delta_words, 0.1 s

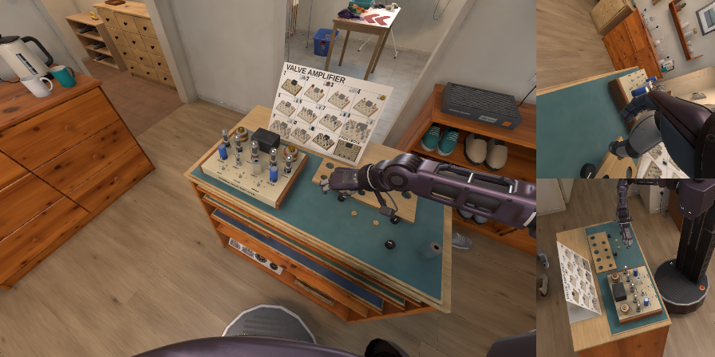R 196 490 333, 9 95 31, -97 0 26, 42, tips 13 12 104, 20 66 105, 6 66 106, -8 33 56, -18 33 50. Base. Head 5 52. Camera 617, 0 79 62, 100 0 0

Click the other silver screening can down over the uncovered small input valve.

R right 49 down 6 near 27 tipaway 0 close 1t500500500i500501500m500500500r499500500l500500500 B500500500
